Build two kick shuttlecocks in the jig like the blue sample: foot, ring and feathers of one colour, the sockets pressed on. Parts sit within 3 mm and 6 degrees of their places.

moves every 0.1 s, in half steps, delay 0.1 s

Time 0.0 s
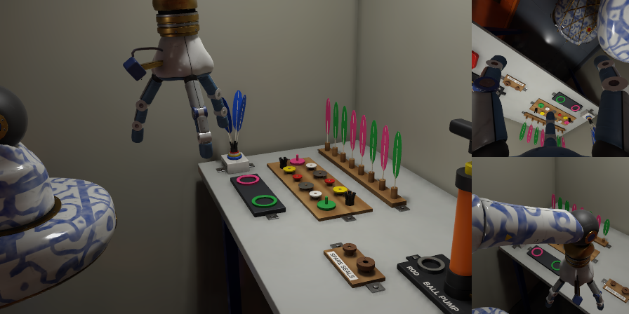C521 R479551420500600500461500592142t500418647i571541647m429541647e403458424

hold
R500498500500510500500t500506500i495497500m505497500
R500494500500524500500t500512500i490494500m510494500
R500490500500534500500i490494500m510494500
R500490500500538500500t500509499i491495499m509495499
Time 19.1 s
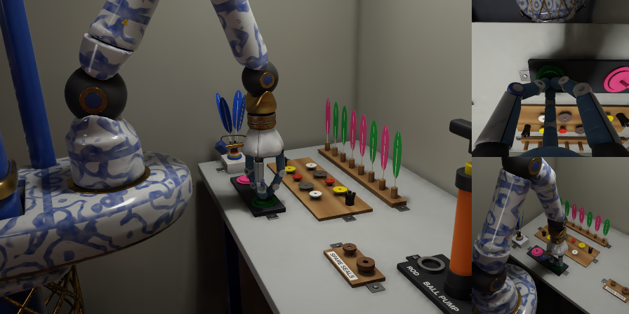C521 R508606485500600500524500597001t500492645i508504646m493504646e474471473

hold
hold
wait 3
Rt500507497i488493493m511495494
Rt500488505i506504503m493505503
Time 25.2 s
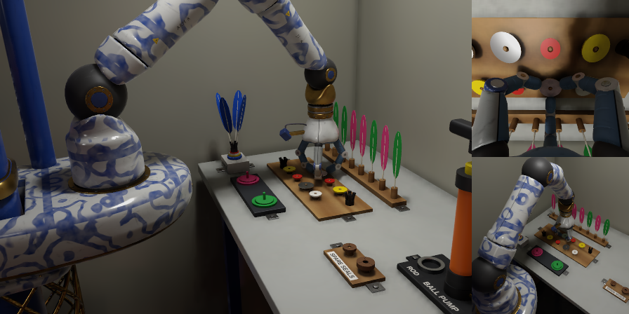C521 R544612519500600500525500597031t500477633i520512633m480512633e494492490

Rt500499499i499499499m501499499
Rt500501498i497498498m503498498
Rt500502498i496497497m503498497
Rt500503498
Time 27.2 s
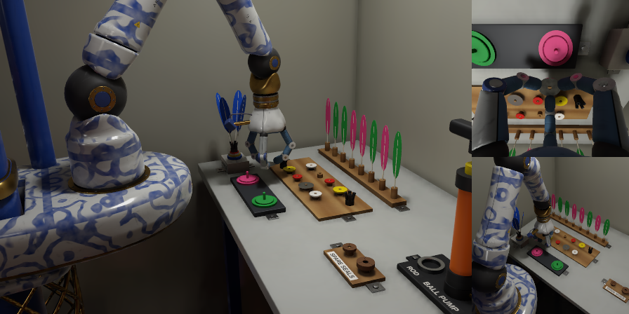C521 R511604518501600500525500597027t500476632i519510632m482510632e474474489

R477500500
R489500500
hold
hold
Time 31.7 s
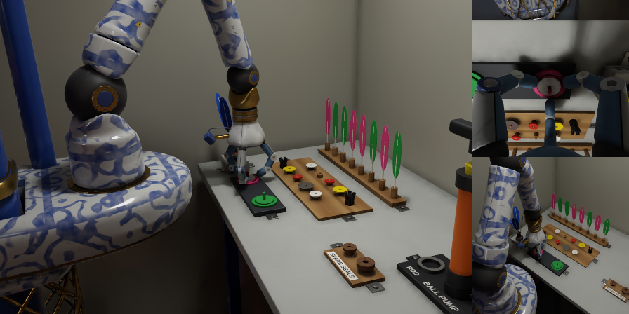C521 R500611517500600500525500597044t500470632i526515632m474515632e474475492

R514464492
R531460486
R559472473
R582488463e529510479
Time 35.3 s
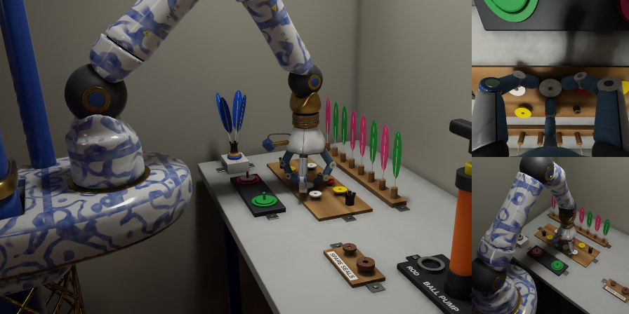C521 R533612502500600500525500597037t500472632i523513632m477513632e490484482

Rt500504500i496498500
Rt500503500i496497500m504498500
Rt500503500i496497500m504498500
Rt500499499i499499499m501499499
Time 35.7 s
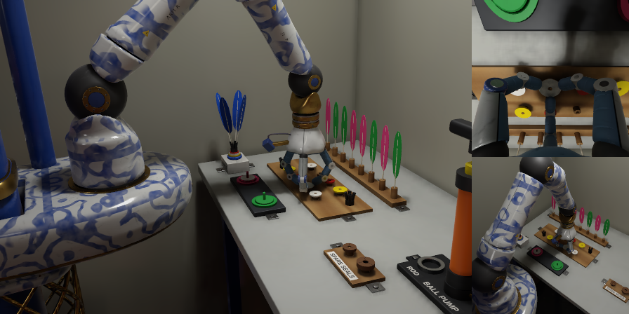C521 R533612502500600500525500597028t500477633i519511632m481511632e489484482

Rt500501498i497498498m503498498
R500500500t500502498i496497497
R500498500
R500494500
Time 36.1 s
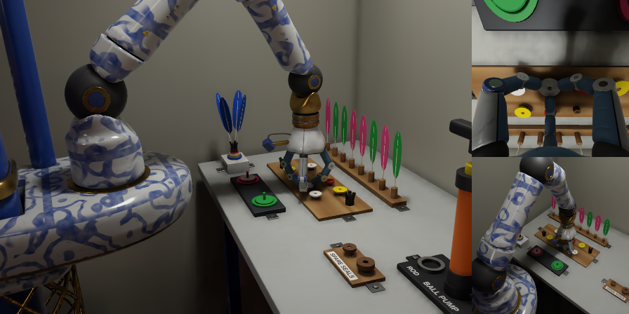C521 R533612502500600500525500597028t500476632i518511632m481510632e489484482

R500490500
R498478499
R495460496
R475458482
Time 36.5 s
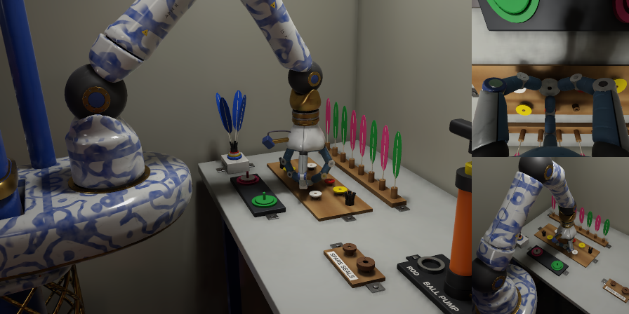C521 R533610502500600500525500597028t500476632i518511632m481510632e488482481

R443472457
R421488442
R418496439
R433498451
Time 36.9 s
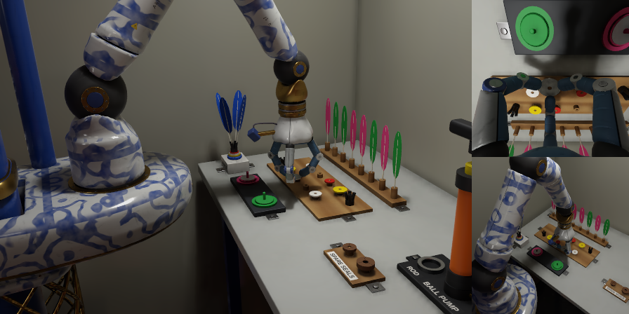C521 R523604494500600500525500597028t500476632i518511632m481510632e480474476

R454500468
R475500482
R488500491
hold
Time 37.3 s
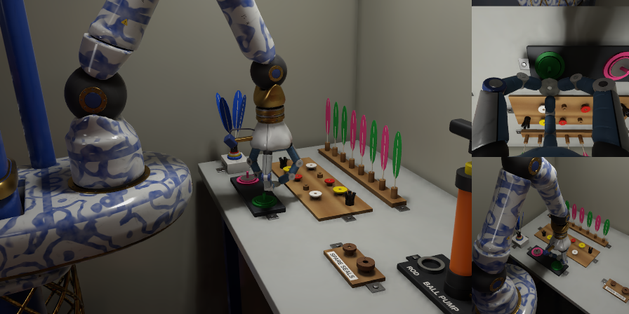C521 R513603487500600500525500597028t500476632i518511632m481510632e474470473

hold
R500500500
hold
Ri497496497
hold
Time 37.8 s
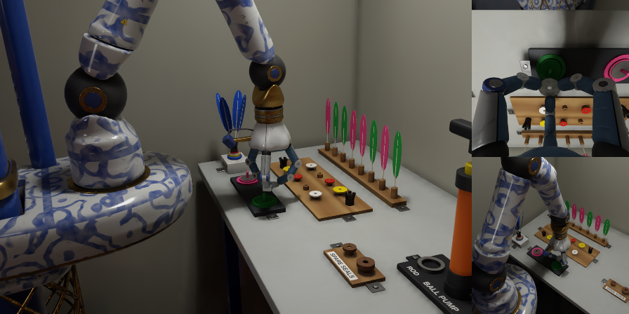C521 R513603486500600500525500597028t500476632i518511632m481510632e474470472

hold
R488504498
R478510496
R478512496
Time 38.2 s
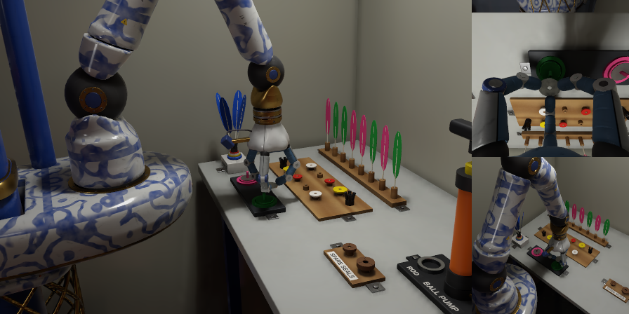C521 R511604486500600500525500597028t500476632i518510632m482510632e474470472

R486512497
R494510498
R498508499
R500506500
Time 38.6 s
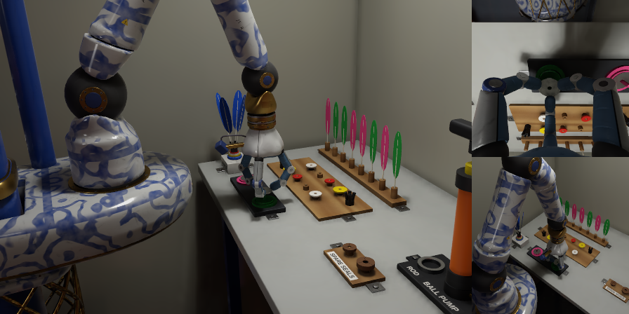C521 R509607485500600500525500597028t500476632i518510632m482510632e475471473

R500506500
hold
R500502500
hold
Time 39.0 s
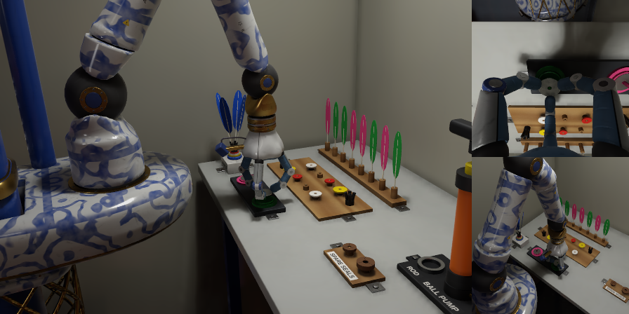C521 R509608485500600500525500597028t500476632i518510632m482510632e476471473

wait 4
R500508500
R498514499
R500518500
R500514500
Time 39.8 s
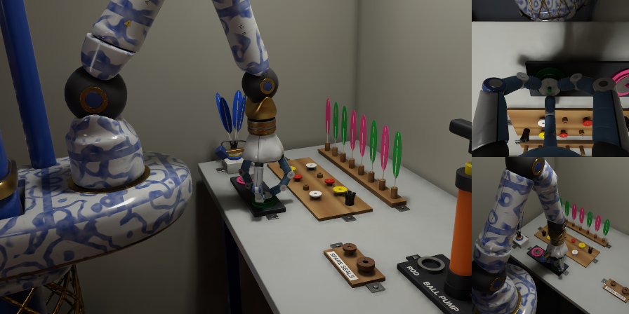C521 R508610485500600500525500597028t500476632i518510632m482510632e477472474

R500508500
R500502500
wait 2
Rt500501499i499498499m501499499
Rt500501500i499500500m501500500
Rt500499500i501501500m499501500
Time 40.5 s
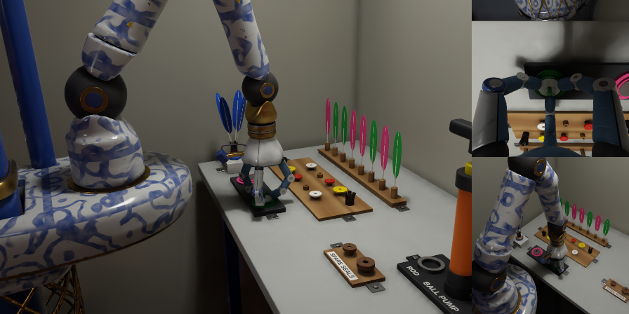C521 R508611485500600500525500597028t500476632i518510632m482510632e479474474

Rt500498500i502501500m498501500
Rt500497500i503501500m497501500
Rt500496500i505502500m495503500
Rt500495500i506503500m494504500
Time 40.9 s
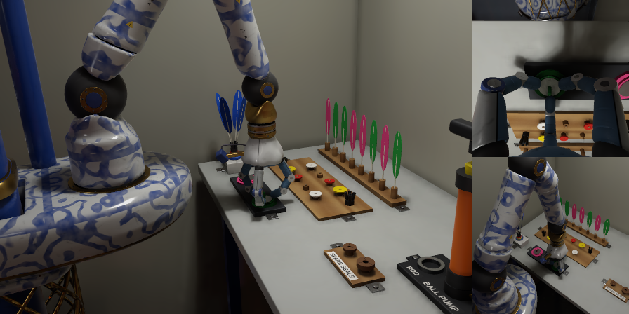C521 R508611485500600500525500597031t500474632i520511632m480511632e479474474

Ri505503500
Rt500498500
hold
R500496500
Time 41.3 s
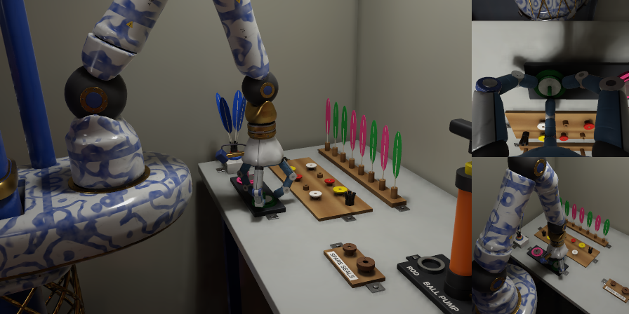C521 R508611485500600500525500597043t500470632i525514632m475515632e479474474

R500486500
R500474500
R500460500
R501458498
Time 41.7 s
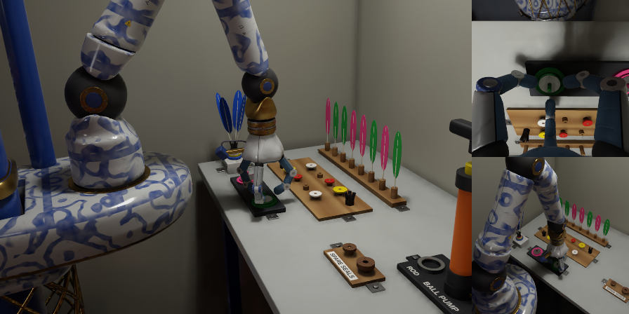C521 R508609485500600500525500597043t500470632i526515632m474515632e476472474

R498466499
R500480500
R500492500
hold
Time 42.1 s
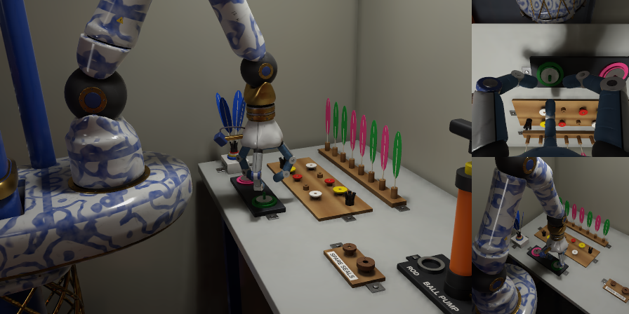C521 R508602485500600500525500597044t500470632i526515632m474515632e470468472

hold
Rt500498502i502501502m498501502
Rt500488510i511507510m489507510
Rt500469516i528516516m472516516
Rt500456512i537522513m463521513
